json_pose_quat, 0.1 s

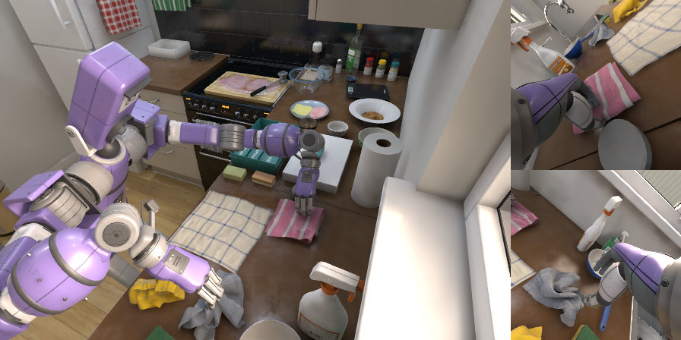R 500 -270 173, 0 0 -100, 100 0 0, 55, tips 15 12 124, 21 82 125, 4 82 125, -13 82 122. L 661 143 17, 12 -10 -99, 5 99 -9, 26, tips 15 -26 125, 21 -67 125, 4 -67 125, -12 -68 122. Base. Camera 723 -506 754, -24 71 -66, 96 29 -5
{"right": {"position": [0.500, -0.270, 0.173], "rotation": [0.000, 0.707, 0.707, 0.001], "gripper": 0.055, "thumb": [0.015, 0.012, 0.124], "index": [0.021, 0.082, 0.125], "middle": [0.004, 0.082, 0.125], "ring": [-0.013, 0.082, 0.122]}, "left": {"position": [0.661, 0.143, 0.017], "rotation": [0.060, 0.021, 0.997, -0.046], "gripper": 0.026, "thumb": [0.015, -0.026, 0.125], "index": [0.021, -0.067, 0.125], "middle": [0.004, -0.067, 0.125], "ring": [-0.012, -0.068, 0.122]}, "base": [0.000, 0.000, 0.000]}

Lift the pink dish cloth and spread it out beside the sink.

{"right": {"thumb": [0.015, 0.011, 0.124], "index": [0.020, 0.082, 0.125], "middle": [0.004, 0.081, 0.125], "ring": [-0.012, 0.082, 0.122]}, "left": {"position": [0.661, 0.143, 0.016], "gripper": 0.024, "thumb": [0.015, -0.029, 0.125], "index": [0.021, -0.065, 0.125], "middle": [0.004, -0.065, 0.125], "ring": [-0.012, -0.065, 0.122]}}
